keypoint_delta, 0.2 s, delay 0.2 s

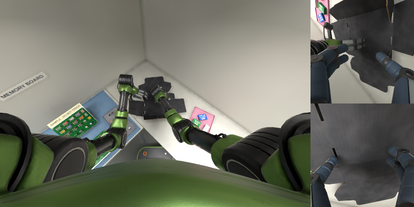R 64 892 473, -8 99 13, -99 -7 -9, 99, tips 0 -59 146, 12 58 147, -12 57 147. L -98 755 439, 61 79 -3, -77 61 18, 54, tips 0 36 145, 12 -35 147, -12 -35 146. Base. Head 0 63. Camera 938, 0 89 45, 100 0 0

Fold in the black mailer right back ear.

R551500529442512473478478478t500504500i500495500m500497500 L545536501475511525489516469t500507500i500492500m500492500 B500500500 E501500
